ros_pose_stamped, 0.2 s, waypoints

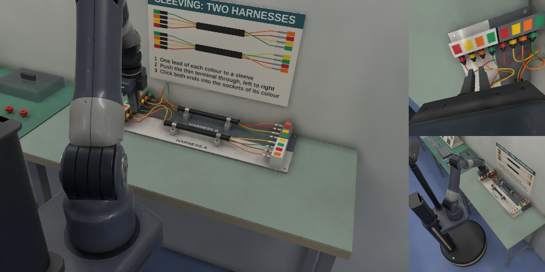R 496 217 82, 12 1 -99, 99 10 12, 12. Base. Camera -380 -430 691, 76 34 -55, 44 -89 6
pose: {position: {x: 0.4962, y: 0.2175, z: 0.0816}, orientation: {x: 0.670, y: 0.740, z: 0.043, w: 0.043}}
gripper: {position: 0.0119}
base: {forward: 0.0000, left: 0.0000, turn_left: 0.000}

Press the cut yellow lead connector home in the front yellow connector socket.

pose: {position: {x: 0.4962, y: 0.2175, z: 0.0476}, orientation: {x: 0.666, y: 0.737, z: 0.086, w: 0.078}}
base: {forward: 0.0000, left: 0.0002, turn_left: 0.001}
